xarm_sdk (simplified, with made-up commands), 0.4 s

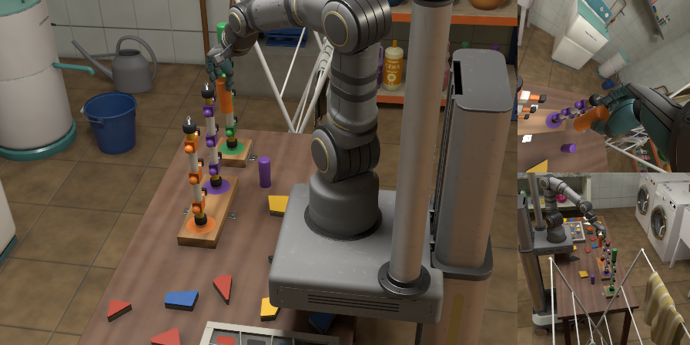R 344 -243 331, -4 -6 -100, 76 -65 1, 21, tips 12 24 104, 20 57 105, 5 57 105. Base. Camera -20 1079 1069, 18 -79 -58, -98 -19 -4
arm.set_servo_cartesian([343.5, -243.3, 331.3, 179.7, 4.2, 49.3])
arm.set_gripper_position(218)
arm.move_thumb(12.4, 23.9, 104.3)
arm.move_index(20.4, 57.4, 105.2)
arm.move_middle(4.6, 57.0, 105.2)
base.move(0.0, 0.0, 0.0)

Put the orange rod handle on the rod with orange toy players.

arm.set_servo_cartesian([370.9, -168.1, 381.6, 179.9, 2.1, 68.7])
arm.set_gripper_position(61)
arm.move_thumb(16.0, 54.4, 90.4)
arm.move_index(18.1, 39.8, 99.4)
arm.move_middle(4.4, 40.3, 98.2)
base.move(0.0, -0.2, 0.0)
